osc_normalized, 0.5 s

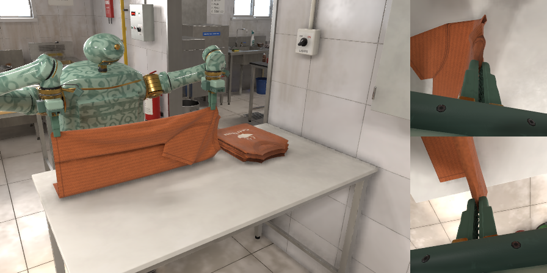R 406 -288 257, -1 -1 -100, 100 -9 -1, 4. L 456 335 256, 0 -1 -100, 100 -8 0, 3. Base. Camera 1527 -550 652, -73 58 -36, 62 79 2

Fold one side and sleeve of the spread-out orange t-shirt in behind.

[0.203, -0.013, -0.191, 0.000, 0.000, 0.000, 0.99, 0.209, -0.010, -0.191, 0.000, 0.000, 0.000, 1.00, 0.000, 0.000, 0.000]
